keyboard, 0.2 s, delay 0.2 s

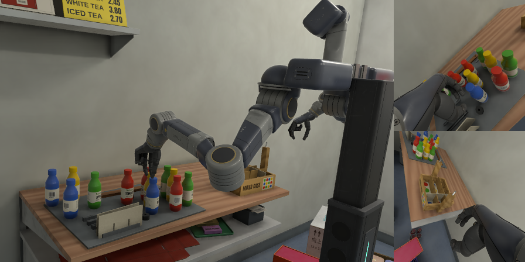R 559 315 1701, 0 100 0, -99 0 16, 38, tips 15 21 124, 24 73 125, 7 73 125, -9 40 66, -21 39 60. L -136 382 1140, 0 100 1, 50 1 -87, 17, tips 15 -31 124, 24 -62 125, 6 -63 125, -10 -40 66, -21 -39 59. Base. Camera 564, 1 19 98, 100 -8 0

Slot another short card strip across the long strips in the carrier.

L> a30 f19 s32 q5
